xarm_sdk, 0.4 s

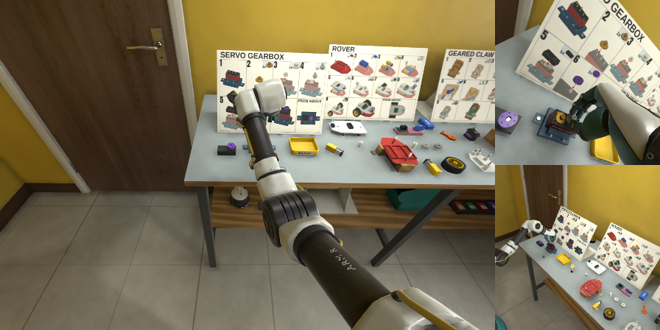R 714 -344 890, 7 -4 -100, 88 -46 8, 7, tips 15 35 124, 24 57 125, 7 57 126, -10 41 60, -21 41 55. Base. Head -22 38. Camera 130 -36 1353, 65 -29 -70, -37 -93 4
arm.set_servo_cartesian([714.1, -344.4, 890.1, 175.6, 0.1, 62.3])
arm.set_gripper_position(60)
arm.move_thumb(14.6, 35.1, 123.8)
arm.move_index(23.7, 56.7, 125.2)
arm.move_middle(6.7, 57.2, 125.7)
arm.move_ring(-10.2, 41.2, 60.3)
arm.move_little(-21.3, 40.6, 54.8)
base.move(0.0, 0.0, 0.0)
head.move(-22.1, 38.1)

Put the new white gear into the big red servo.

arm.set_servo_cartesian([714.1, -343.4, 885.4, 175.6, 0.1, 62.3])
arm.set_gripper_position(0)
arm.move_thumb(14.4, 38.2, 122.9)
arm.move_index(23.3, 56.2, 124.5)
arm.move_middle(6.3, 54.8, 125.0)
arm.move_ring(-10.5, 40.6, 60.7)
arm.move_little(-20.8, 40.6, 54.7)
